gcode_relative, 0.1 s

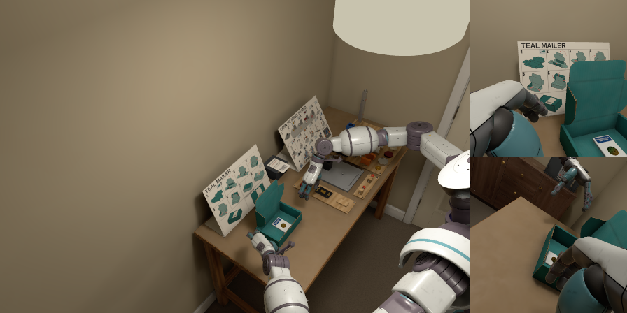R 713 -108 107, 0 1 -100, -3 100 1, 72, tips 22 12 153, 30 104 155, 6 104 154. L 657 295 143, 20 -56 -81, -98 -9 -18, 119, tips 21 14 152, 30 -130 153, 6 -130 155. Base. Camera 35 973 1493, 56 -49 -66, -71 -70 -8

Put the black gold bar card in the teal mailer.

T1 G91 G1 X-2.7 Y-22.1 Z-4.7 A-0.4 B-0.4 C-0.5 S72.2
